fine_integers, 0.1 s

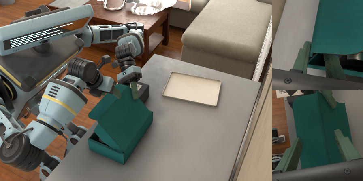R 463 0 212, 12 51 -85, 99 3 15, 60. L 506 92 134, 51 -66 -54, -72 1 -69, 26. Base. Camera 957 -694 949, -37 67 -65, 88 47 -2
46260,32,21197,-19009,-20356,-6849,5988,50579,9219,13394,-16101,22124,-14863,2580,0,0,0

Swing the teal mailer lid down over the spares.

45995,2913,21176,-19166,-20103,-6312,5988,50586,9216,13369,-16093,22098,-14907,2511,-6,19,0
